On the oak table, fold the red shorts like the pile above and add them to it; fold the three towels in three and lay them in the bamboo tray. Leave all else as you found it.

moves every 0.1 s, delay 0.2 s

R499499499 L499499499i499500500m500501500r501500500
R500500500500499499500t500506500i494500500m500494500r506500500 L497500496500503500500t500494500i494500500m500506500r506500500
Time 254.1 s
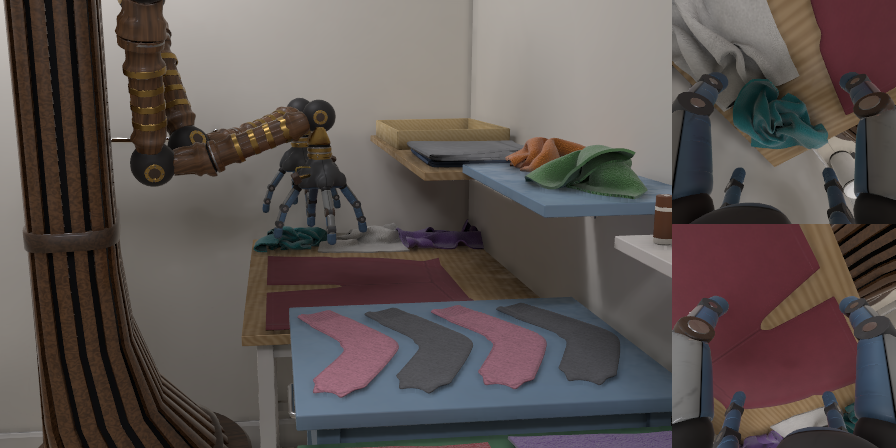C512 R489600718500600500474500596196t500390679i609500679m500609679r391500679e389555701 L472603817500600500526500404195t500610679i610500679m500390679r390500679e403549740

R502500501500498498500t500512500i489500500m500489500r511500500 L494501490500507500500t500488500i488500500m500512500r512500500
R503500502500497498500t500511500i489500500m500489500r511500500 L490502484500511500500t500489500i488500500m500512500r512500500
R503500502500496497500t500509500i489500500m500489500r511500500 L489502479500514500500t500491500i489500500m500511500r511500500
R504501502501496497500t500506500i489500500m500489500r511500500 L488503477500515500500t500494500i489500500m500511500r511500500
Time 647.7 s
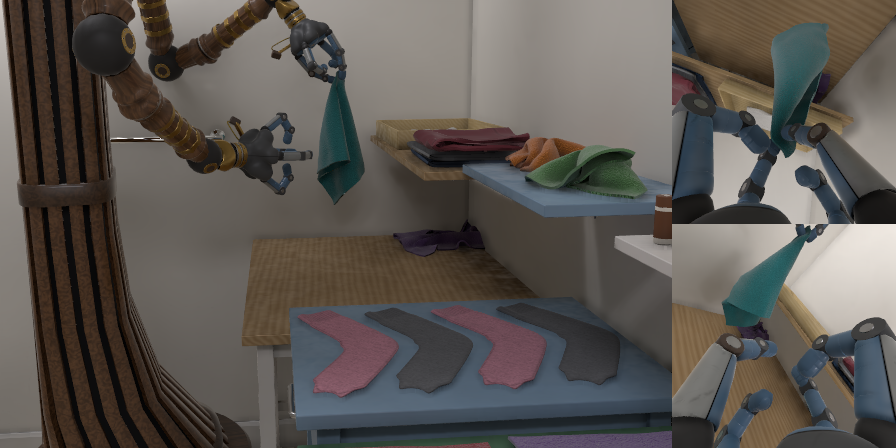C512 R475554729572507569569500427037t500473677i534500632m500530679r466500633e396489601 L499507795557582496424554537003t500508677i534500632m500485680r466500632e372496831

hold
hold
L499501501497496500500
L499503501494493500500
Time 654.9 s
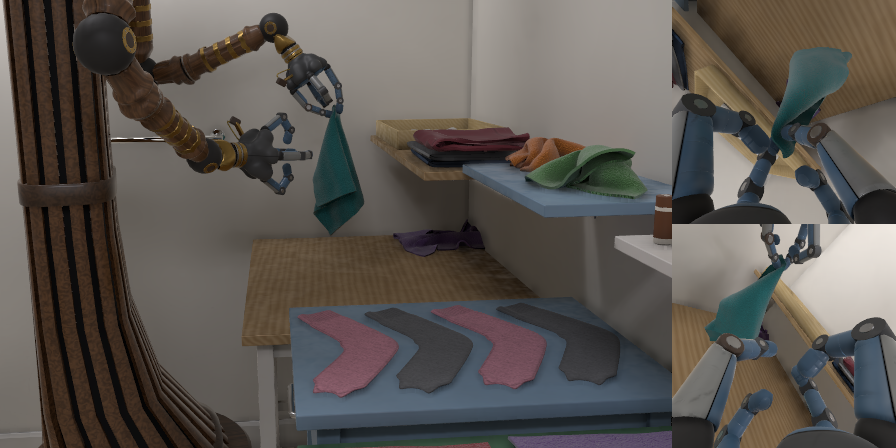C512 R475554730572507569569500427037t500473677i534500632m500530679r466500633e396489601 L497531792557582496418556485003t500508677i534500632m501485680r466500632e358505806

Le502503484
Le502503485
Le502503486
Le502502487
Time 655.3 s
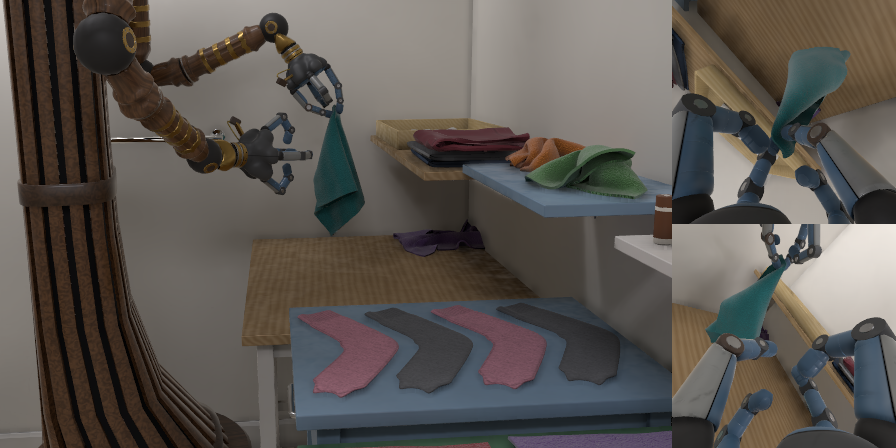C512 R475554730572507569569500427037t500473677i534500632m500530679r466500633e396489601 L497531791557582496418556485003t500508677i534500632m501485680r466500632e358506799

Le502502488
Le502502488
hold
hold
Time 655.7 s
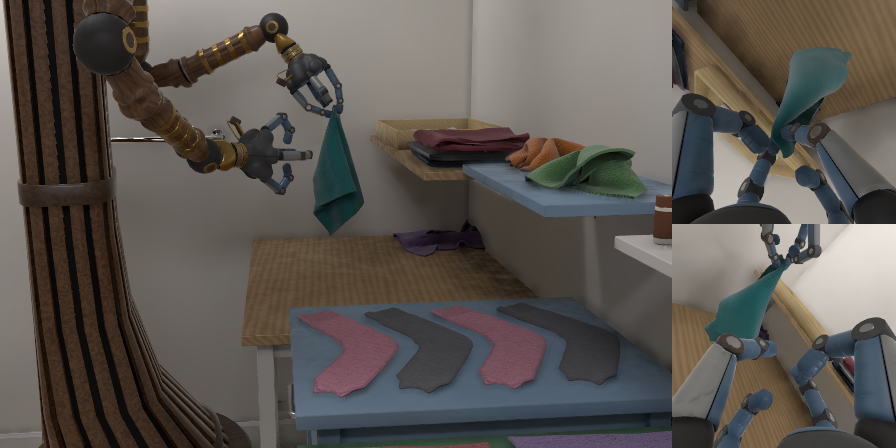C512 R475554730572507569569500427037t500473677i534500632m500530679r466500633e396489601 L497531791557582496418556485003t500508677i534500632m501485680r466500632e358507794

hold
hold
hold
hold
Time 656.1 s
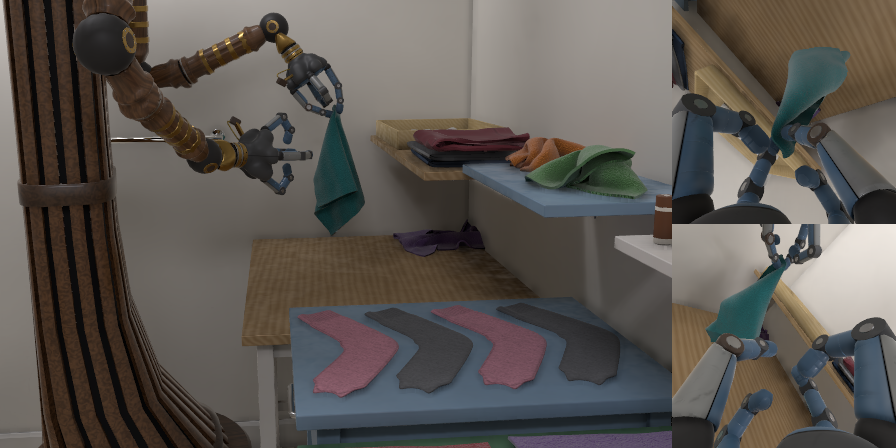C512 R475554729572507569569500427037t500473677i534500632m500530679r466500633e396489601 L497531791557582496418556485003t500508677i534500632m501485680r466500632e358507794

L500497499501502500500
L501495497503505500500
L503491495504506499500
L506488494504505499500
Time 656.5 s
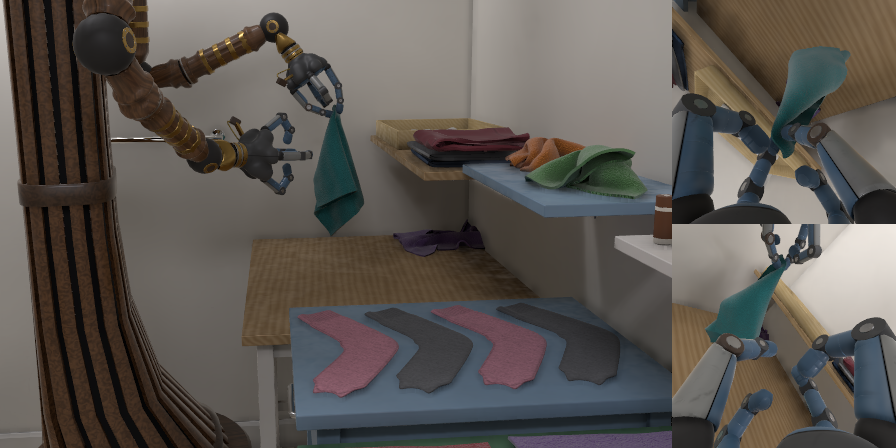C512 R475554730572507569569500427037t500473677i534500632m500530679r466500633e396489601 L497530791557582496418556488003t500508677i534500632m501485680r466500632e359507793

L507485493503505500500
L508483491503506500500
L509481489503506499500
L509481489504505499500
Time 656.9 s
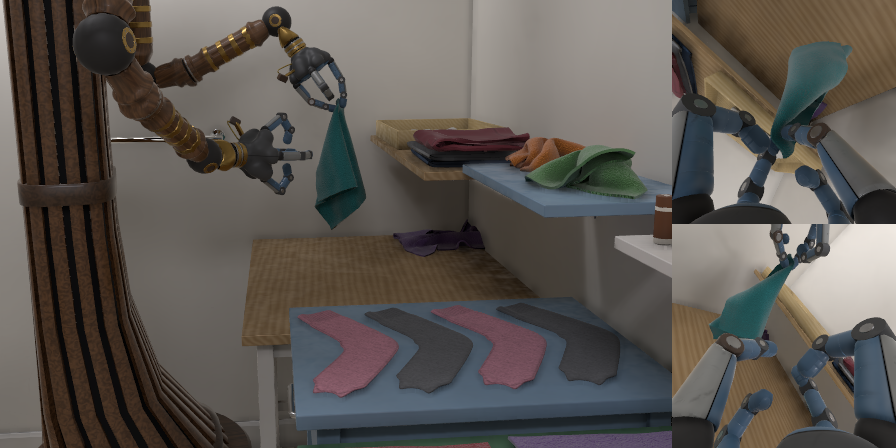C512 R475554730572507569569500427037t500473677i534500632m500530679r466500633e396489601 L500525788557582495418557498003t500508677i534500632m501485680r466500632e365508790

L509481489504505499500
L509481488503505500500
L508482488503505500500
L506484489504505499500
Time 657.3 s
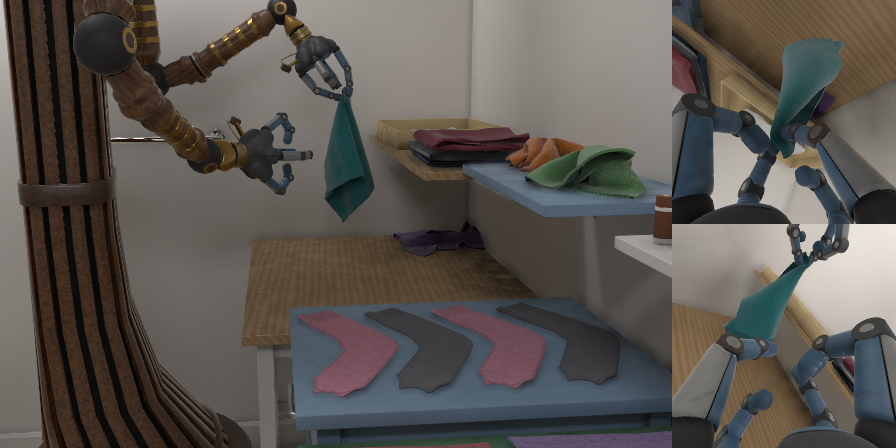C512 R476554729572507569569500427037t500473677i534500632m500530679r466500633e396489601 L505517783557582495419558508003t500508677i534500632m500485680r466500632e373508784

L504487491504506499500
L502490492504506500500
L501493493505508499500
L500495493507511499500
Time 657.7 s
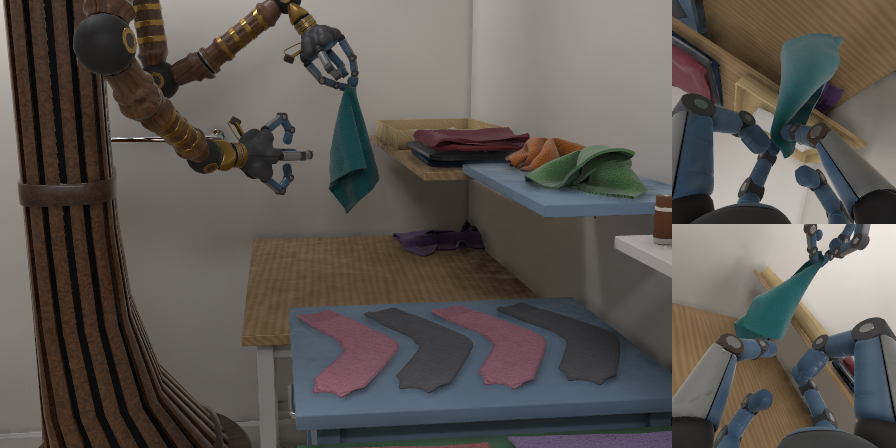C512 R476554729572507569569500427037t500473677i534500632m500530679r466500633e396489601 L508511778557582495420557518003t500508677i534500632m500485680r466500632e379508780

L499495494508513499500
L499495493508513499500
L498495493508513498500
L498495493508513498500
